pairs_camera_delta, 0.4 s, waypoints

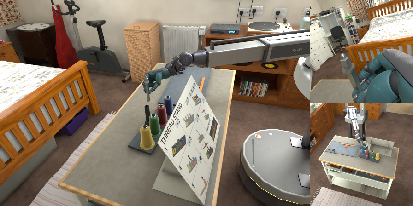R -32 -59 928, -34 90 -26, -91 -26 32, 5, tips 14 37 121, 24 58 122, 6 57 123, -8 29 64, -17 31 56. Base. Camera 703, -8 -80 -59

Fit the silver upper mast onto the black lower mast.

position x=-9 y=+16 z=-16 rotation rx=+0.1 ry=+2.5 rz=-0.8 grip=-5 thumb thumb_x=-1 thumb_y=+15 thumb_z=-7 index index_x=-2 index_y=-6 index_z=-1 middle middle_x=-1 middle_y=-12 middle_z=-6 ring ring_x=+0 ring_y=+0 ring_z=-1 little little_x=+0 little_y=+0 little_z=+0 | base forward=+0 left=+0 turn_left=+0.0
